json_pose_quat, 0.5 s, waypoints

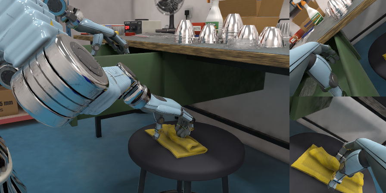R 556 -186 511, 2 14 -99, 99 -16 0, 58, tips 16 52 128, 25 126 128, 7 126 127, -11 127 123, -28 129 106. L 495 60 705, 0 0 -100, -100 0 0, 108, tips 16 -23 126, 25 -155 127, 7 -155 127, -11 -156 122, -28 -156 103. Camera 104 -742 820, 54 80 -27, 83 -56 -1
{"right": {"position": [0.556, -0.186, 0.511], "rotation": [0.046, -0.758, -0.648, -0.054], "gripper": 0.058, "thumb": [0.016, 0.052, 0.128], "index": [0.025, 0.126, 0.128], "middle": [0.007, 0.126, 0.127], "ring": [-0.011, 0.127, 0.123], "little": [-0.028, 0.129, 0.106]}, "left": {"position": [0.495, 0.060, 0.705], "rotation": [0.001, 0.707, -0.707, -0.001], "gripper": 0.108, "thumb": [0.016, -0.023, 0.126], "index": [0.025, -0.155, 0.127], "middle": [0.007, -0.155, 0.127], "ring": [-0.011, -0.156, 0.122], "little": [-0.028, -0.156, 0.103]}}

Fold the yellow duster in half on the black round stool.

{"right": {"position": [0.500, -0.217, 0.515], "rotation": [0.046, -0.759, -0.648, -0.053], "gripper": 0.057, "index": [0.025, 0.127, 0.128], "middle": [0.006, 0.125, 0.127], "little": [-0.027, 0.130, 0.106]}, "left": {"position": [0.495, 0.060, 0.706]}}
